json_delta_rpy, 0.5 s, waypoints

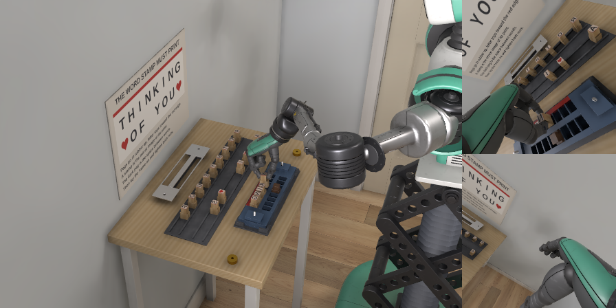R 442 -179 1278, 0 0 -100, 100 0 0, 96, tips 15 -12 123, 21 106 124, 4 106 125, -13 107 122, -28 104 102. L 449 211 905, -15 17 -97, -99 -2 15, 4, tips 15 -33 124, 16 -60 125, 6 -44 64, -10 -41 57, -22 -41 52. Base. Camera 45 1426 1939, 30 -74 -60, -92 -38 0

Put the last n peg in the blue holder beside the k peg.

{"left": {"position": {"x": 0.5, "y": -1.9, "z": -5.2}, "rotation": {"roll": 1.0, "pitch": -1.8, "yaw": -0.8}, "grip": 0.00, "thumb": {"thumb_x": 1.2, "thumb_y": -12.7, "thumb_z": -3.9}, "index": {"index_x": 2.2, "index_y": 12.9, "index_z": -4.2}, "middle": {"middle_x": 0.0, "middle_y": -1.0, "middle_z": 0.0}, "ring": {"ring_x": 0.0, "ring_y": -1.9, "ring_z": -0.3}, "little": {"little_x": 0.0, "little_y": 0.0, "little_z": 1.0}}, "base": {"forward": -0.2, "left": 0.0, "turn_left": 0.0}}
